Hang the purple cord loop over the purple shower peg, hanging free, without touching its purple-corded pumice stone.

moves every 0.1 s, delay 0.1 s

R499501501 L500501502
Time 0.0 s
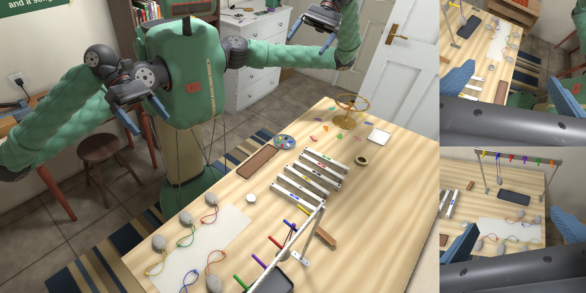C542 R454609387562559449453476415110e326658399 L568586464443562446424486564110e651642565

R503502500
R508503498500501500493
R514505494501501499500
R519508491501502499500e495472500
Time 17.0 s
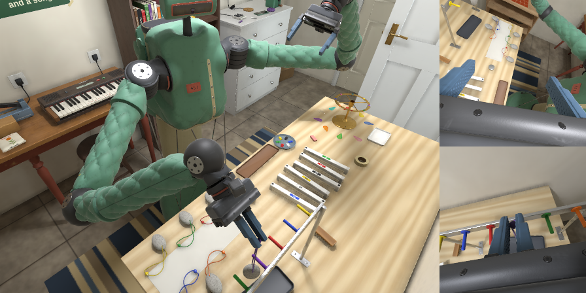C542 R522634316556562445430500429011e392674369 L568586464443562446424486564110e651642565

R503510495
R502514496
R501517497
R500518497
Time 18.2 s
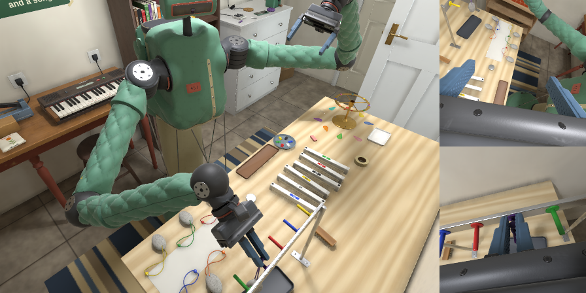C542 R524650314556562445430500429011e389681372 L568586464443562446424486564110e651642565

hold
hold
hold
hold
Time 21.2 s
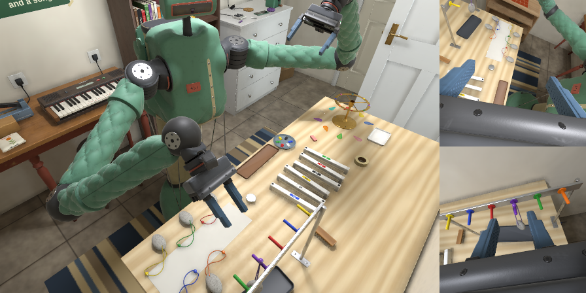C542 R509628329556562445430500429044e379672371 L568586464443562446424486564110e651642565

hold
hold
hold
hold
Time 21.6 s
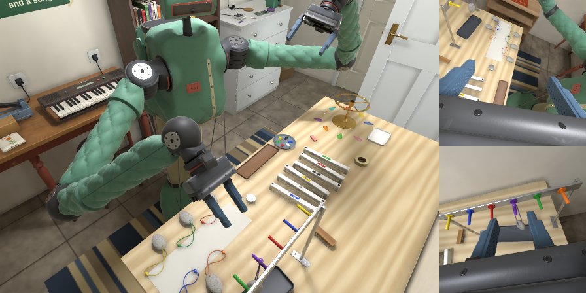C542 R508628329556562445430500429044e379672371 L568586464443562446424486564110e651642565

hold
hold
hold
hold
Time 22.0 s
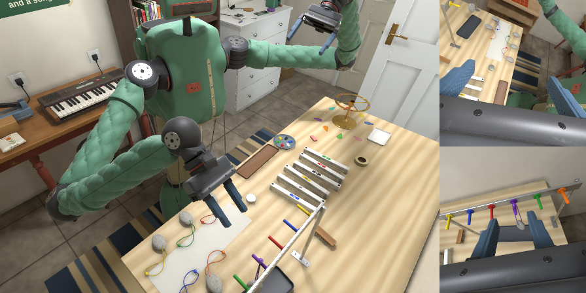C542 R508628329556562445430500429044e379672371 L568586464443562446424486564110e651642565

done
